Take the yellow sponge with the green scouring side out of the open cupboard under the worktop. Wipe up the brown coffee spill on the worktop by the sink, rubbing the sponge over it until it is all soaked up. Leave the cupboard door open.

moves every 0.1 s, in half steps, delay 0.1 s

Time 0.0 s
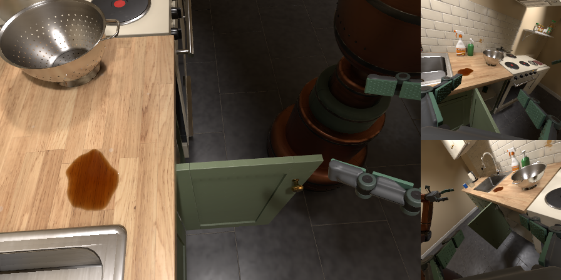C561 R530575441467544416414523546138e576604557 L541572293420534549554505584138e653609283

hold
R500504500 L500504500
R500516500e501504510 L500516500e504510499
R499532501e501514516 L499532501e506524497
R497552500e501528521 L499552501e507542499
R497568500e502540520 L497566500e507556502
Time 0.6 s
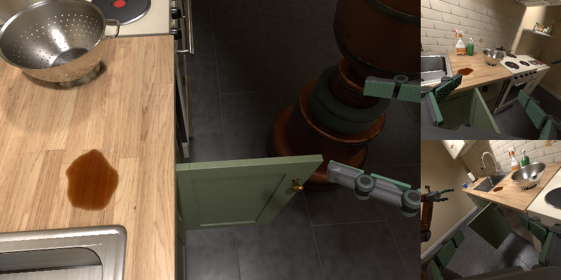C561 R530577441467544416414523546138e576605558 L541573293420534549554505584138e653610283

R497574500e504550518 L497574500e504564504
R500572500e501552516 L499572499e504564504
R500568500e500552514 L500570500e501564504
R500564500e496550513 L500564500e500560503
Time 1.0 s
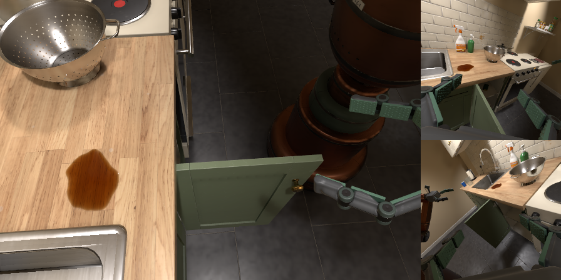C561 R529588441467544417414523546138e577611561 L540584293420534549554505584138e654619283

R500562500e493548513 L500562500e499558501
R501560501e493548513 L500560500e497558500
R501560501e491548511 L501560501e499560501
R501562501e493548513 L501560501e497562503
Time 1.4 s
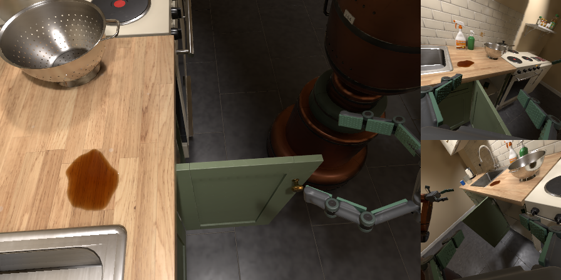C561 R529597441467544416414523546138e576619563 L540593293420534549554505584138e654628283

R501558501e490544513 L501558501e497560503
R503548500e486538514 L503548500e494556500
R503532500e487522512 L503532500e496542499
R503516500
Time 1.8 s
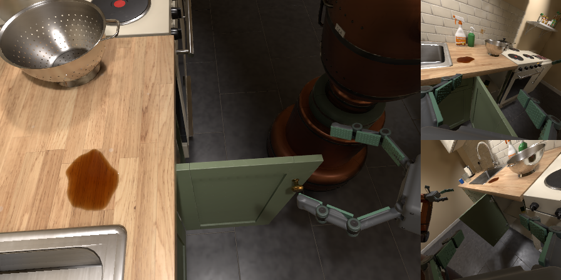C561 R529606441467544417414523546138e575625565 L540602293420534549554505584138e654637284

hold
hold
L501500501
R500502500
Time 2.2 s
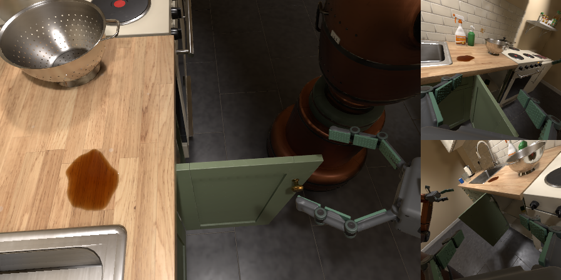C561 R530607441467544416414523546138e573626566 L541604293420534549554505584138e654640284

hold
hold
L508510514500504500500
L518522533499506499500
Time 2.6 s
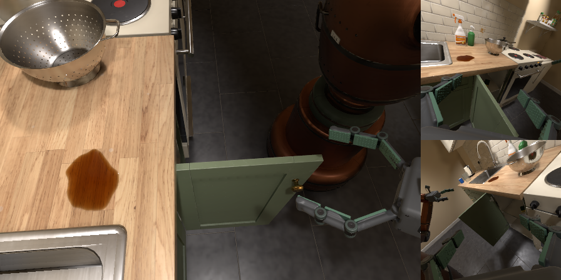C561 R530608441467544416414523546138e573627566 L541604293420534549554505584138e654640284

L531540561499512499500
L542554584497518497497
L550566604499522496500
L557574614497526494497
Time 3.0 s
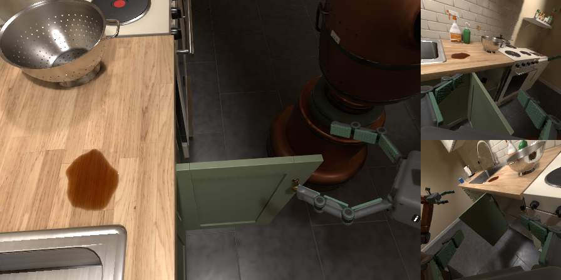C561 R530608441467544416414523546138e573627566 L544608300422535553558505582137e656644286

L561578621497528494500
L561578624497528494500
L561580627497528494500
L557582626497526494497
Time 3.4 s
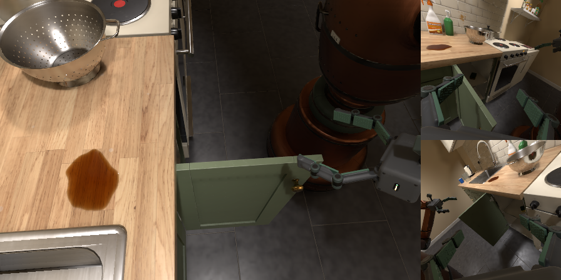C561 R530608441467544416414523546138e573627566 L553620317430537561568505574134e663651294

L551588625497524494500
L543592622497520494500
L532600619497516494500
L520604616499510493500
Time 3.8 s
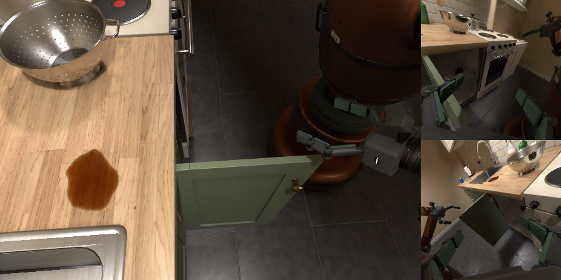C561 R530608441467544416414523546138e573627566 L561632335439540569576504565131e669658304

L505610612499504493500
L492614607497500491497
L480618600496494493500
L467620593496490493500
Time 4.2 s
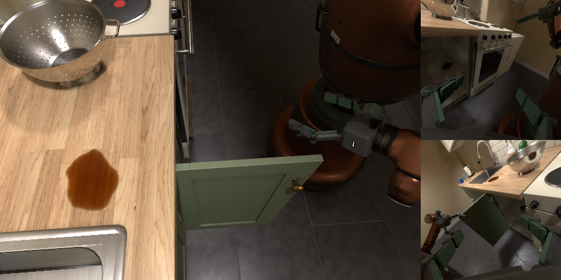C561 R530608441467544416414523546138e573627566 L563648352443542570578502562130e674665316

L457624585496484496500
L446624580497480494500
L439626575497478494500e497546603
L436626572496476493500e490546604
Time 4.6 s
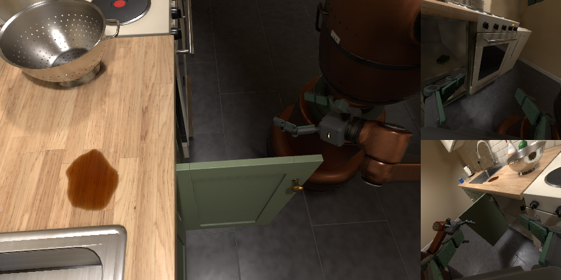C561 R530608441467544416414523546138e573627566 L557666366440545566574501567128e676672329

L429626568496474493497e480544606
L422622566493474493500e470544601
L411616561495474491500e452546594
L400610555493476490500e433548586
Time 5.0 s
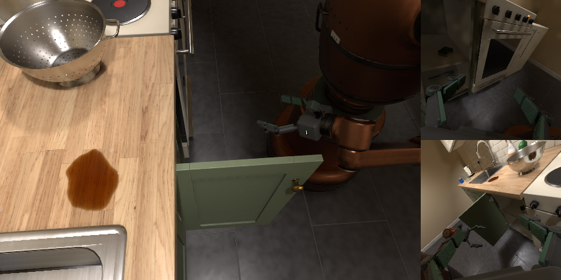C561 R530608441467544416414523546138e573627566 L547685376433548557565500576125e674679344

L386598543493476490500e410550573
L372584529492478489500e387550562
L360560513492480489500e362548541
L352538496492484486496e343544524
